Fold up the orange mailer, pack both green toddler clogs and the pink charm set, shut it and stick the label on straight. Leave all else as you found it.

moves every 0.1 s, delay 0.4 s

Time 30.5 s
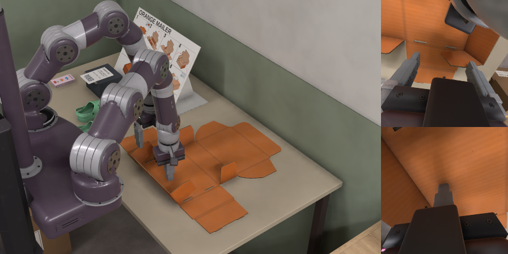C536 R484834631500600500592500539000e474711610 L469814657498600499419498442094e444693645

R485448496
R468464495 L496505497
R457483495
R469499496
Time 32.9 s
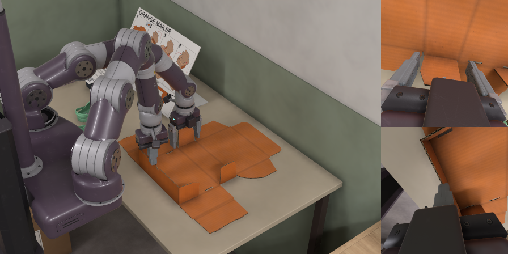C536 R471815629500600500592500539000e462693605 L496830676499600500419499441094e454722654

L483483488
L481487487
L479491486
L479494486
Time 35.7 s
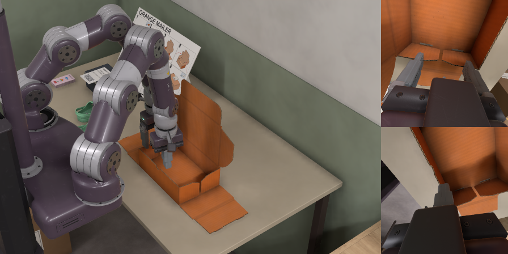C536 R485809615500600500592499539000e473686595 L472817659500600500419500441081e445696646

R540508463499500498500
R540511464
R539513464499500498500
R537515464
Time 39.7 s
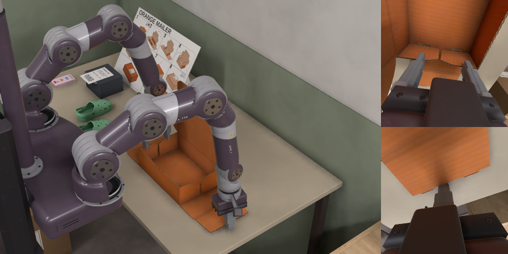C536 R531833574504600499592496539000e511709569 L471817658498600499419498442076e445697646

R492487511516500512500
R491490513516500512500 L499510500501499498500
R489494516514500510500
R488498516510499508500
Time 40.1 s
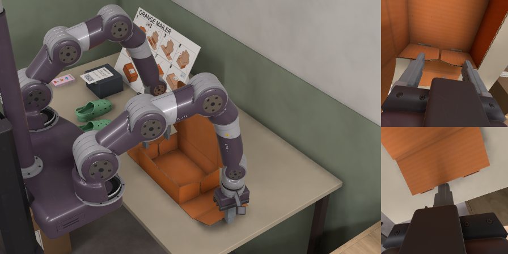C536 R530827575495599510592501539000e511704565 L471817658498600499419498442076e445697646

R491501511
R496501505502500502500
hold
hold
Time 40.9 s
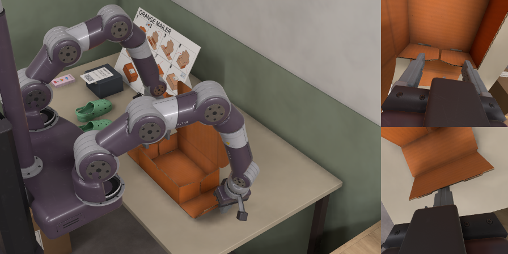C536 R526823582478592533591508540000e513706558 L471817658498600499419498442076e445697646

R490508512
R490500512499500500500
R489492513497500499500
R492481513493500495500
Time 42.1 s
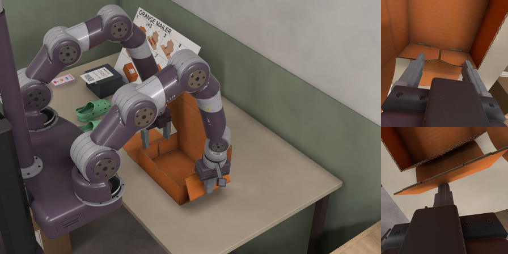C536 R514814597491599512592504539000e500693575 L471817658498600499419498442076e445697646

R477510530499500501500
R479515518499499508500
R482517506499498515500
R483518498499497519500
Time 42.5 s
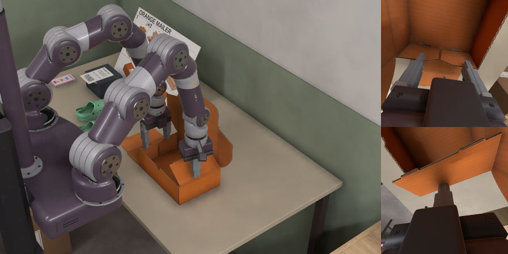C536 R505811610500600500592500539000e486689589 L471817658498600499419498442076e445697646

R484518495499496520500
R486516491499496520500
R489513488499496520500
R492509485499496520500
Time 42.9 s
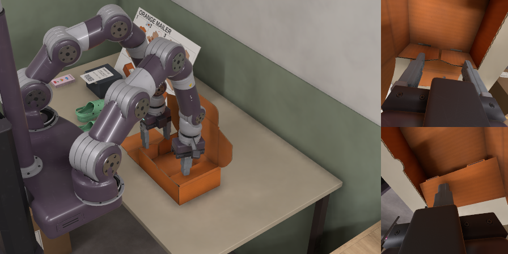C536 R497817616487599497591513540000e484696596 L471817658498600499419498441076e445696646

R494506483499496518500
R497505487500497511500
R500506493500499504500
R500508496498500500500
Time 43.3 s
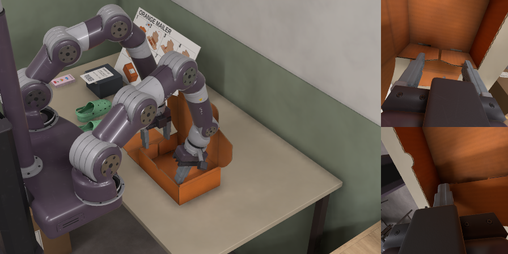C536 R491822613460592493581538545000e492706596 L471817658498600499419498441076e445696646

R501509497495500497500
R503509496493500494500
R503511495491500493500
R504512494489499493500
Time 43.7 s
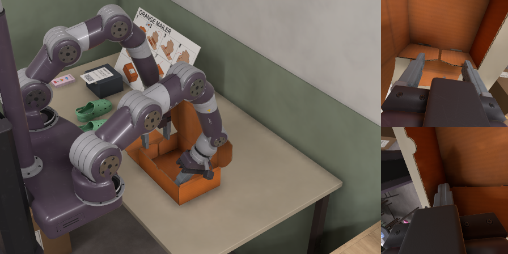C536 R491825608449585491573549547000e498713594 L471817658498600499419498441076e445696646

R504512493488499493500
R504512492488499494500
R504512492489499495500
R502512493492499497500
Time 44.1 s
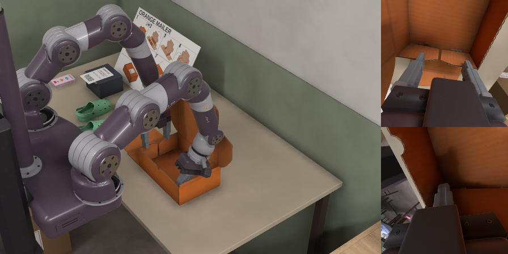C536 R492827607457588482578546541000e496714596 L471817658499600499419498441076e445697646

R501511495495499501500
R500512495496499503500
R500513495496499503500
R499513495
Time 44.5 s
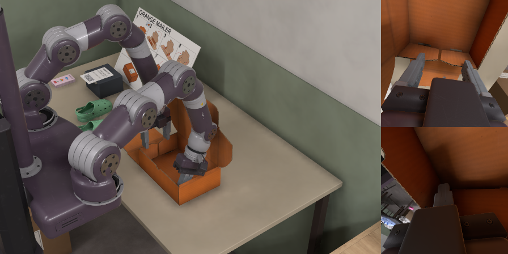C536 R493829606468590469584542534000e492716600 L471817658499600499419498441076e445697646

R498514496
R498513496499499507500
R497512496500498508500
R497511496
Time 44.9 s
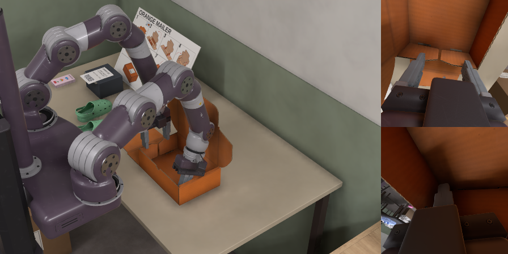C536 R494830605472590467586539533000e491717601 L471817658499600499419498441075e446697646

hold
hold
R497509496497499509500
R497507496
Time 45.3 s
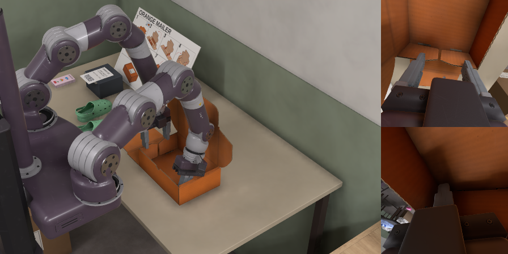C536 R494831606472591470586537535000e491716601 L471817658499600499419498441075e446697646

R498508495494500507500
R499510494492500505500
R499513494
R498515495
R497515495497498507500
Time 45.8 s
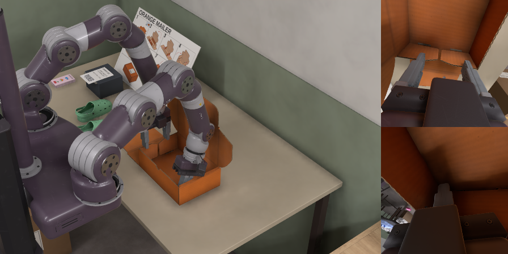C536 R494831606472591470585538535000e491716601 L471817658499600499419498441075e445697646

R497515496498498508500
R496513496499498510500
R496512496499498511500
hold
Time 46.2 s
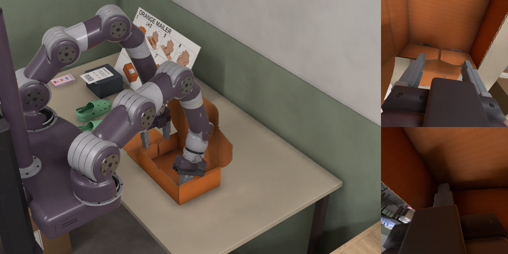C536 R494831605473591467587537533000e491717602 L471817658499600499419499441075e446697646

R497511495497499509500
hold
hold
hold
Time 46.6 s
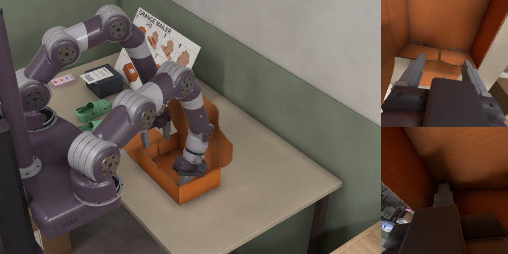C536 R494831606472591470586537535000e491717601 L471817658499600499419499441075e446697646

L502509498
L504508495
L505507494
L505505494
L504495495
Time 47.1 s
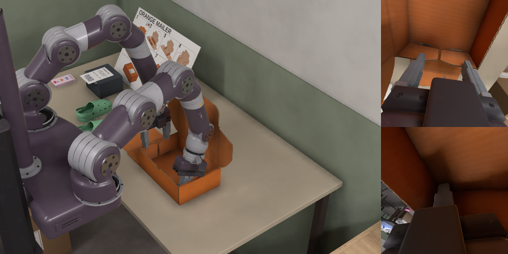C536 R494831606473592471586537535000e491716601 L471817658499600499419499441075e445697646

L503486498
L502487500
hold
L502500500
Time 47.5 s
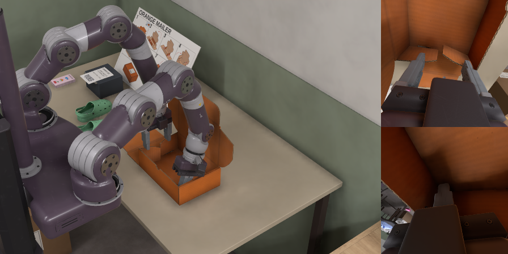C536 R494831606473592471586537535000e491716601 L472817656499600500419499442075e446697644

hold
hold
hold
hold
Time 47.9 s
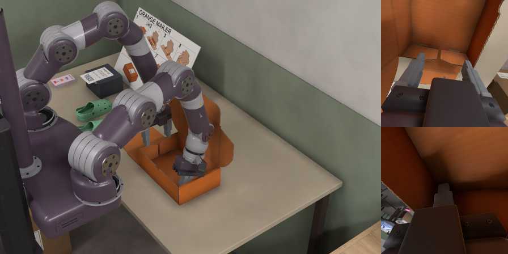C536 R494831606473592471586537535000e491716601 L472812656500600500419500441075e444693643

L503502501
L504502501
hold
hold
hold
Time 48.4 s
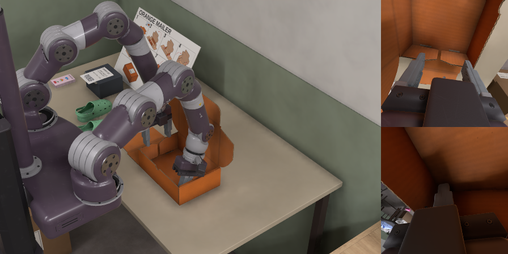C536 R494831606473592471586537536000e491716601 L472812656500600500419500441075e444693643

L487501517501497500460
L473501533501494500460
R496512496 L467503541501493500460
L469505543502493500465
L470508543502493501500
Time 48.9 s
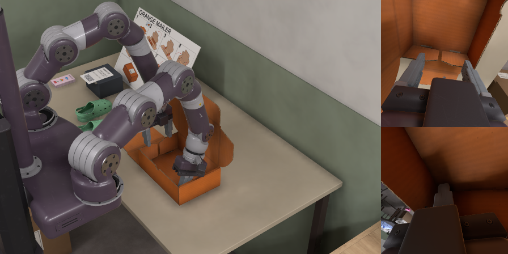C536 R494831606473592471586537536000e491716601 L473813656500600500419500441075e445693643

L471511543502493501500
L472513543502493501500
L475515540502494500500
L481521531502495500500
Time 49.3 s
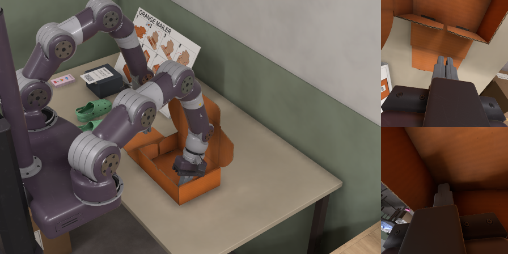C536 R494831606473592471586537536000e491716601 L460814672501600502425502434000e437693654

L487526522
L494530511501498501500
L499530505
L501522501
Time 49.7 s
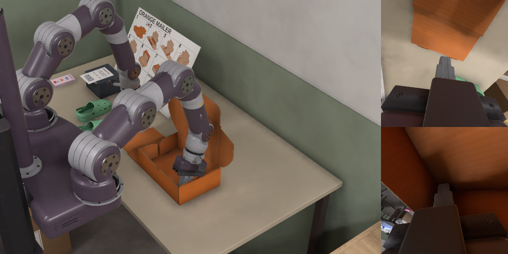C536 R494831606473592471586537536000e491716601 L448819689501600503432503427000e430697666

L502513500
L502508500
L502507500
hold
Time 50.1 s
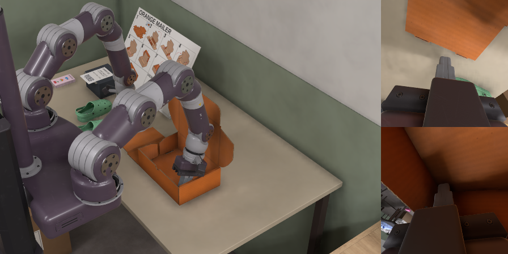C536 R494831606473592471586537535000e491716601 L444831695500600504434503425000e430708673

hold
L503503498
L505503496
L506503494
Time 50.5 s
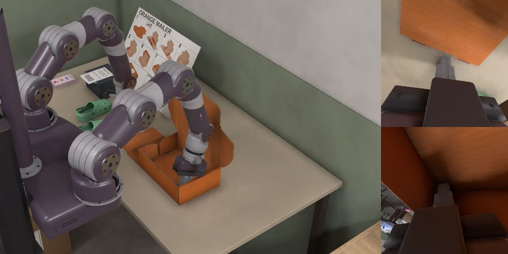C536 R494831606473592471586537535000e491716601 L444835695500600504434503425000e430712674

L507503493
L505502494
L504501496
L503498497
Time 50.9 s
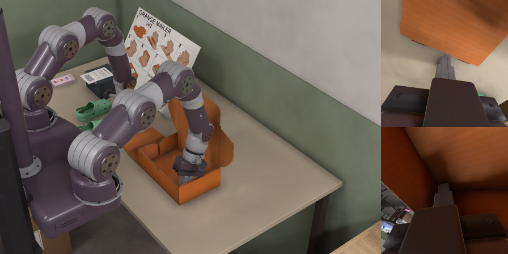C536 R494831606473592471586537535000e491716601 L444834694500600504434503425000e430712673

L503494497
L504488496499500500500
L505483494
L507480492498500500500
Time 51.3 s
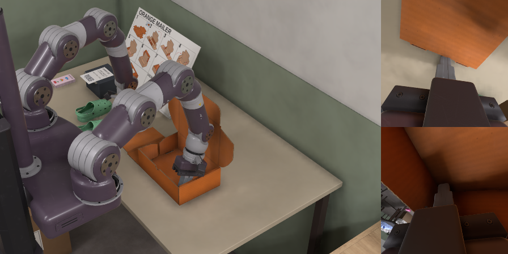C536 R494831606473592471586537535000e491716601 L445834693500600505434504425000e432711672

L507484492
L501506500499500500500
L495527508500500500500
L496527507
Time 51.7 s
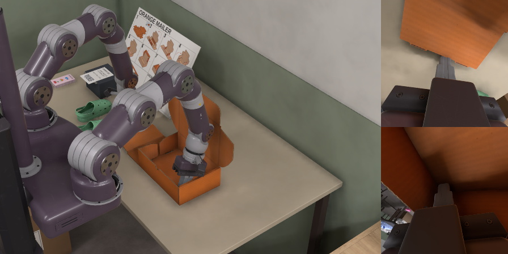C536 R494831606473592471586537535000e491716601 L446830693500600505434503425000e431707671

L500515502
L503505498
L504501495
L504497496
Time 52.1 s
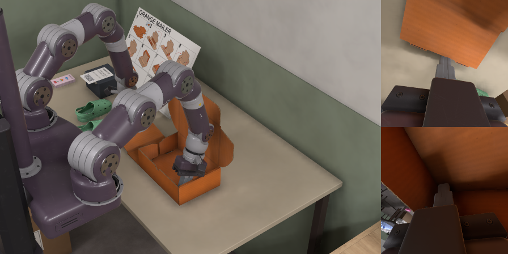C536 R494831606473592471586537535000e491716601 L445831693500600504434503425000e431709672

L503492497
L504487496496500498500
L504484495492500495500
L505485493488500492500
